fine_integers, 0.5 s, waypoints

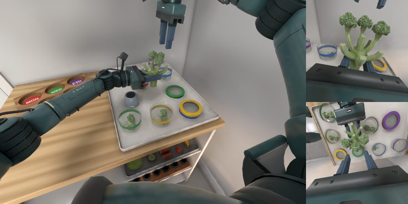R 559 -258 1091, 0 9 -100, 100 2 0, 42. L 557 -223 965, 0 -99 -10, -100 0 0, 33. Base. Head -21 43. Camera 106 -30 1264, 68 -27 -68, -37 -93 0
55875,-25763,109141,-21458,-21970,-981,4195,55666,-22256,96452,12845,-12837,11625,3252,0,0,0,-3748,7544

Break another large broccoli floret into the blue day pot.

55751,-25327,104561,-21589,-21892,-864,4195,55659,-22249,96491,12839,-12834,11630,1962,-12,-11,1,-3748,7544
